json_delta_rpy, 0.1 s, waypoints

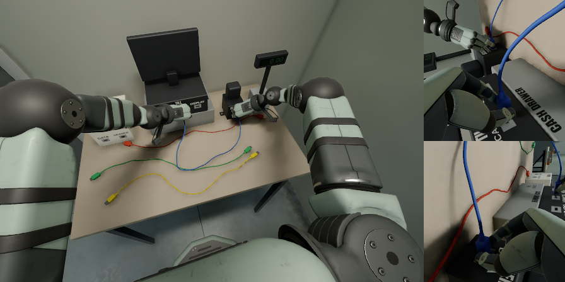R 623 -296 47, 57 0 -82, -5 100 -4, 7, tips 13 26 105, 13 54 105, 6 38 52, -8 36 47. L 620 -51 132, 73 -3 -69, 8 100 5, 4, tips 18 -28 105, 13 -51 106, 6 -38 53, -8 -37 46. Base. Head -17 56. Camera 124 -23 665, 53 -16 -83, -29 -96 0

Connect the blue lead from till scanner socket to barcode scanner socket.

{"right": {"position": {"x": -9.8, "y": 0.8, "z": 14.0}, "rotation": {"roll": 0.0, "pitch": 0.1, "yaw": 0.0}, "grip": 0.19, "thumb": {"thumb_x": -1.3, "thumb_y": -9.0, "thumb_z": 0.0}, "index": {"index_x": -0.9, "index_y": 7.3, "index_z": 0.0}, "middle": {"middle_x": 0.0, "middle_y": -1.0, "middle_z": 3.0}, "ring": {"ring_x": 0.0, "ring_y": -1.0, "ring_z": 2.0}}, "left": {"position": {"x": 0.1, "y": -0.7, "z": 1.0}, "rotation": {"roll": 3.9, "pitch": -0.6, "yaw": -4.4}, "grip": 0.00, "thumb": {"thumb_x": -0.2, "thumb_y": -10.9, "thumb_z": -3.6}, "index": {"index_x": 1.0, "index_y": 10.0, "index_z": -3.0}, "middle": {"middle_x": 0.0, "middle_y": 0.0, "middle_z": -0.1}, "ring": {"ring_x": 0.0, "ring_y": 0.9, "ring_z": 0.8}}, "base": {"forward": 0.0, "left": -0.1, "turn_left": 0.0}, "head": {"pan": 0.8, "tilt": -0.4}}
